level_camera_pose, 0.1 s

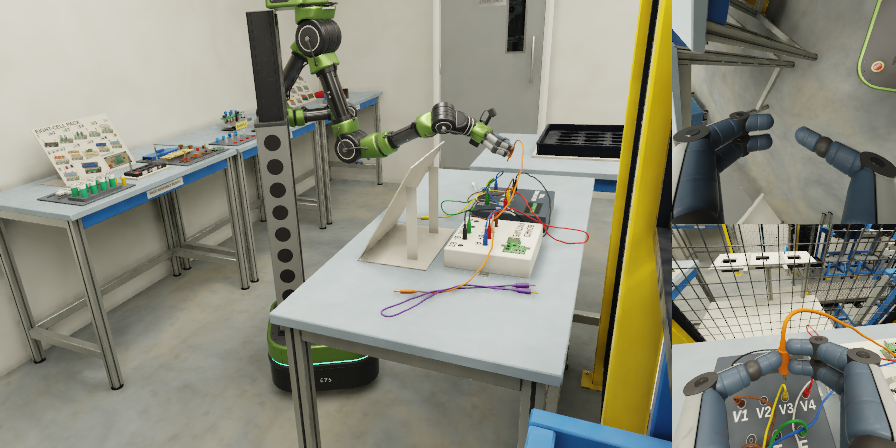R 513 418 1592, 74 45 -50, -52 -9 -85, 3, tips 0 -10 128, 12 10 131, -12 10 130. L 92 609 2318, 55 84 3, -83 55 -4, 21, tips 0 20 130, 12 -18 131, -12 -18 131. Base. Camera 1505, -3 36 93, 100 7 0
R628604648574545450448491415003t500500500i500500500m500500500 L523652829555584503417555496021t500500500i500500500m500500500 B500500500

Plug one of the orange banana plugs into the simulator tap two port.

R631611653583525451451491413000t500505498i500490493m500494496
